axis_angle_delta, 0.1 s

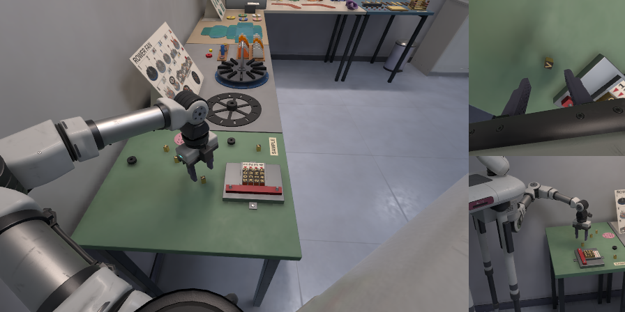R 654 -172 69, -2 0 -100, 29 -96 0, 55. Base. Camera 239 -41 573, 60 -35 -72, -51 -86 0

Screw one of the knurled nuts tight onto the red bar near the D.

position: 4.6 3.8 0.0; rotation: -0.01 -0.02 -1.00 23.5
base: 0.0 0.0 0.0
